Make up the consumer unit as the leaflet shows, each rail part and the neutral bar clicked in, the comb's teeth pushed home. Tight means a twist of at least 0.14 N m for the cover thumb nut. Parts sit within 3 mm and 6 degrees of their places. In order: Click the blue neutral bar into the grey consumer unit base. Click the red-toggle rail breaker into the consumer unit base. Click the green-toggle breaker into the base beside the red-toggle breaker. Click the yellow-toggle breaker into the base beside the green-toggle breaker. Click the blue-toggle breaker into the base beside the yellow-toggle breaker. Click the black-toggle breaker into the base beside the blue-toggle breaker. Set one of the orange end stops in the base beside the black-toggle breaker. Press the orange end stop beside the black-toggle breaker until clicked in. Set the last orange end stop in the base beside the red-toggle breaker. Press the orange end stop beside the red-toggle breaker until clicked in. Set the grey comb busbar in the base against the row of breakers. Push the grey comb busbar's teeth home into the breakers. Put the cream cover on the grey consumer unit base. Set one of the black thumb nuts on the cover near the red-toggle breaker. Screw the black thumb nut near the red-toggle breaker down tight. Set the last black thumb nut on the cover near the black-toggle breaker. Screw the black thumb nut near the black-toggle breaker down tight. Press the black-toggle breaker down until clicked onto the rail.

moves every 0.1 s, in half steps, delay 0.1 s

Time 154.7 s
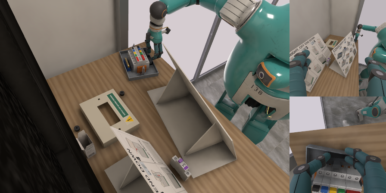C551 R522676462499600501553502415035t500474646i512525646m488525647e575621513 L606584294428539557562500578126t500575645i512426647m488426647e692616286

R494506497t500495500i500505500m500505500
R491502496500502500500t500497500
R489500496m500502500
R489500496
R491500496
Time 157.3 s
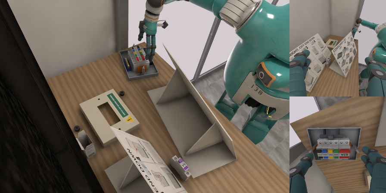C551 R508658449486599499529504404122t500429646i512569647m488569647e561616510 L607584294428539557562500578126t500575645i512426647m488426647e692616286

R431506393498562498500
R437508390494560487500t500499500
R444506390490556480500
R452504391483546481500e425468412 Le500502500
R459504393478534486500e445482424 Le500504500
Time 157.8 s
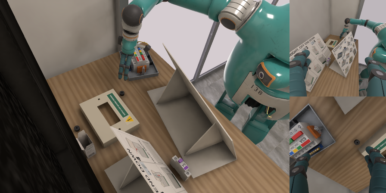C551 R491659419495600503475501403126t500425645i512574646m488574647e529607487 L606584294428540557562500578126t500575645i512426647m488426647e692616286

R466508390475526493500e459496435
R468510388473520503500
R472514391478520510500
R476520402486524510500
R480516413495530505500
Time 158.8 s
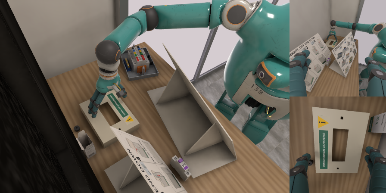C551 R477665372497600496424495435126t500425646i512574646m488574647e511616444 L606584294428539557562500578126t500575645i512426647m488426647e692616286

R498502489507512495500
R499500496502504498500
R500500500
hold
hold
Rt500496497i500505498m500505498
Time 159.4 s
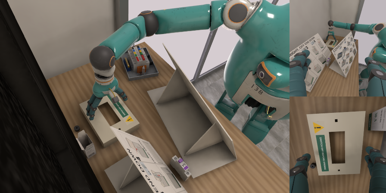C551 R477665370500600500419500442126t500425646i512574646m488574647e510617436 L606584294428539557562500578126t500575645i512426647m488426647e692616286

Rt500486492i500514493m500514493
Rt500478484i500523486m500523486
Rt500477483i500524484m500524484
Rt500484486
hold
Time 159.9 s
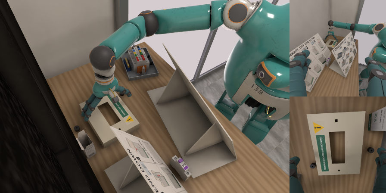C551 R477665370500600500419500442126t500403630i512597633m488597633e510617436 L606584294428539557562500578126t500575645i512426647m488426647e692616286

Rt500497497
hold
R500502500t500504503i500496502m500496502
R500514502t500505504i500495503m500495503
R500530502502500500500t500505504i500495503m500495503
R500550502t500502502m500499501
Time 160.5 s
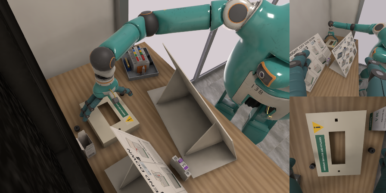C551 R477667370500600500419500442126t500401628i512598632m488598632e510618436 L606584294428539557562500578126t500575645i512426647m488426647e692616286

R500562502502502498500t500510507i500491506m500492505
R500556500t500501501i500497502m500498501
R500540500t500509506i500492505m500492505
R500526500t500497498i500503498m500502498
R500514500
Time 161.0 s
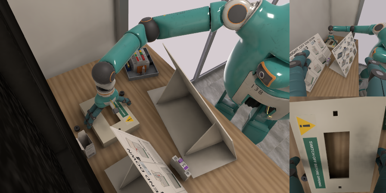C551 R477681370501600502418501442126t500408634i512591636m488592635e512624435 L606584294428539557562500578126t500575645i512426647m488426647e692616286

R500506500t500495497i500505497
Ri500502498
hold
Rt500504503i500497501m500495503
Rt500512510i500488508m500488509
Ri500488509m500488509
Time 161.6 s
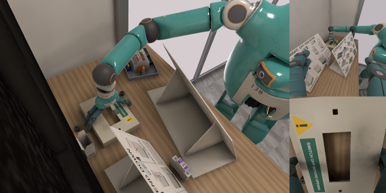C551 R477682370501600501418501442126t500406632i512593634m488593634e512625435 L606584294428539557562500578126t500575645i512426647m488426647e692616286

Rt500512509i500489508m500501499
Rt500507503i500497501m500494503
hold
Rt500505502i500495502m500492505
Rm500492504
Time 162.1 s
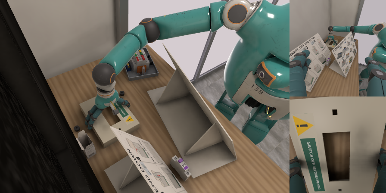C551 R477682370501600501418501442126t500412637i512589637m488590637e512624435 L606584294428539557562500578126t500575645i512426647m488426647e692616286

hold
R500502500500500500500t500506504i500495503m500492504
Rt500508504i500494503m500492504
hold
Rt500510505i500494503m500492504
Rt500507504i500495502m500494503
Rt500502501i500499501m500498501
Rt500499499i500501499m500501499
Rt500497498i500503498m500502498
Rt500496498i500503498m500503498
Rt500497498i500503498m500503498
Ri500502499
hold
R500498500t500505504i500496503m500496503
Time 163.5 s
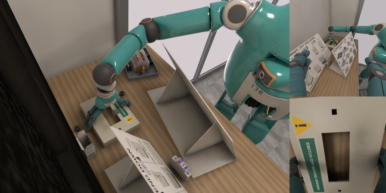C551 R477682370500600501418501442126t500408634i512592635m488592635e512625435 L606584294428539557562500578126t500575645i512426647m488426647e692616286

Rt500512508i500488508m500488508
Rt500512508i500488508m500488508
Rt500501500i500499500m500501499
Rt500514507i500491504m500492504
Rt500530511i500479508m500479508
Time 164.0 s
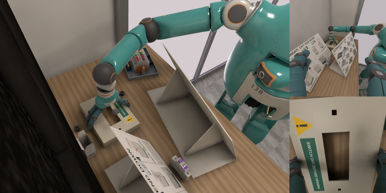C551 R477681370500600501418501442126t500411637i512589637m488589637e512624435 L607584294428539557562500578126t500575645i512426647m488426647e692616286

Rt500543513i500468511m500468511
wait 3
R498498500
R498494500
R498490500
R500484500
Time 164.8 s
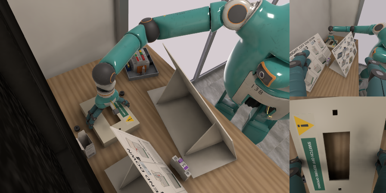C551 R477681370501600502418502442126t500415639i512586638m488586638e512624435 L606584294428539557562500578126t500575645i512426647m488426647e692616286

R500482500
R500484500
R500488498
R500492498
hold
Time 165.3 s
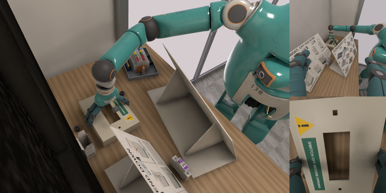C551 R477678370500600501418501442126t500415639i512586638m488586638e512623435 L606584294428539557562500578126t500575645i512426647m488426647e692616286

Ri500469511m500470511
R500496502
R500488502
R502476502
R503462505
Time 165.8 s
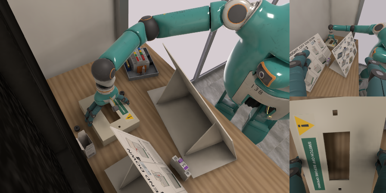C551 R476676371500600501418501442126t500415639i512586638m488586638e512622436 L606584294428539557562500578126t500575645i512426647m488426647e692616286

R506452513
R512448533500504500500
R517450552500506500500
R523456572500506500500
R527462583500508500500t500538511i500468511m500469511
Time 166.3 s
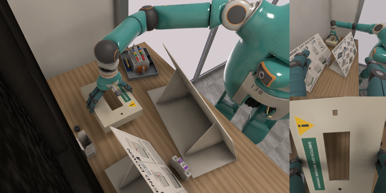C551 R479664379500600501417500445126t500415639i512586638m488586638e511616444 L606584294428539557562500578126t500575645i512426647m488426647e692616286

R527470584500510500500
R526478578498508498500
R524484568500506498500
R521486559500506500500
R519490550500506500500
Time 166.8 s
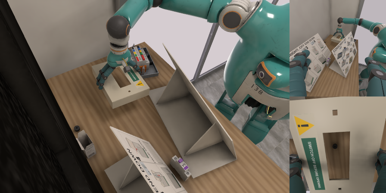C551 R486658401500600500413500451126t500415639i512586638m488586638e516603467 L606584294428539557562500578126t500575645i512426647m488426647e692616286

R517492550500506498500
R519492561500506498500
R523492574500506500500
R529492585500508500500
R529492591500510500500e560524568
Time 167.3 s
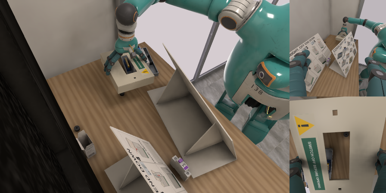C551 R492656418500600500410500457126t500415639i512586638m488586638e525605482 L606584294428539557562500578126t500575645i512426647m488426647e692616286

R529494593500510500500e564510569
R531496593502510500500e569504566
R528498587500510500500e568502558
R526506578502508500500e564514547
R521502563500508502500e554514535
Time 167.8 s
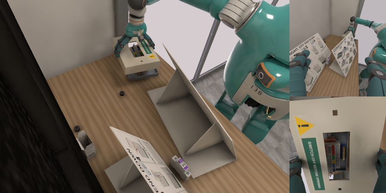C551 R500656443500600499406500465126t500415639i512586638m488586638e543610500 L606585294428539558562499578126t500575645i512426647m488426647e692617285

R517506552500506498500
R511508537t500537511i500467511m500468511
R506510522502502500500
R504506509
hold
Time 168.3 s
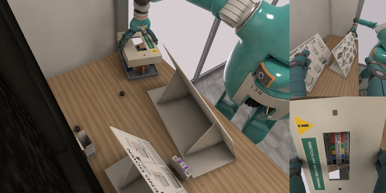C551 R504659454500600500405500469126t500415639i512586638m488586638e554613507 L606584294428539557562500578126t500575645i512426647m488426647e692617285

hold
R500504498500500498500
R501512496501502496500
R501520496501502496500
R500528498
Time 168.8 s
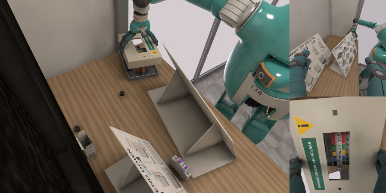C551 R504661453502600500405502470126t500415639i512586638m488586638e554613507 L606584294428539557562500578126t500575645i512426647m488426647e692617285

R500532500500500498500
R502532500
R502526500
R500516500
hold
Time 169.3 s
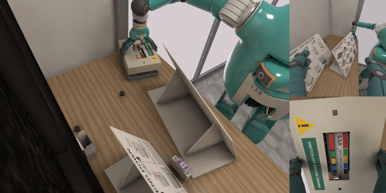C551 R504669453503600501405503470126t500415639i512586638m488586638e554616507 L606584294428539557562500578126t500575645i512426647m488426647e692617285

hold
Rt500536510
hold
R500498500
R500500500502500502500
R500502498501498504500
R500504498
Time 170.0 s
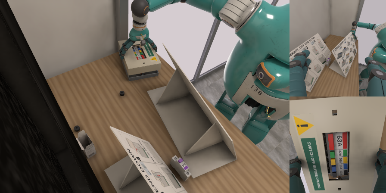C551 R504670453502600501405503470126t500414638i512585638m488586638e555616507 L606584294428539557562500578126t500575645i512426647m488426647e692617285

R500506500
R500508500
R500510500
R500512500
R500512500
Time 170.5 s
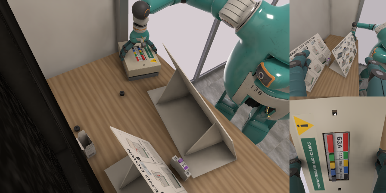C551 R504673453501600501405501469126t500414638i512585638m488586638e555617507 L606584294428539557562500578126t500575645i512426647m488426647e692617285

R500512500
R500510500
R502508500
R502506500
R500502500
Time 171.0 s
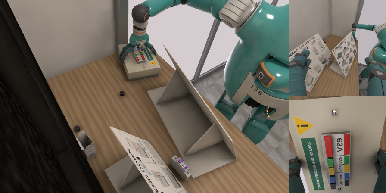C551 R504677453501600501405501469126t500414638i512585638m488586638e555618506 L606584294428539557562500578126t500575645i512426647m488426647e692617285

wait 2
R500502500t500518508i500484507m500485507
Rt500501500i500500501m500500501
Rt500499499i500502499m500502499
Rt500498498i500503498m500502498
Rt500497498i500503498m500503498
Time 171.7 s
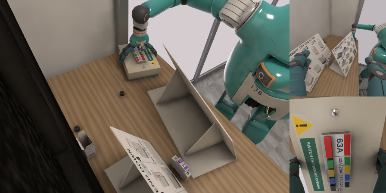C551 R504677453501600501405501469126t500412636i512588637m488588637e555619506 L606584294428539557562500578126t500575645i512426647m488426647e692617285

Rt500497498i500503498m500503498
hold
Rt500497497
R500490500t500497498i500502499m500502499
R500470500i500502499m500502499
R498452498t500498500i500502499m500502499
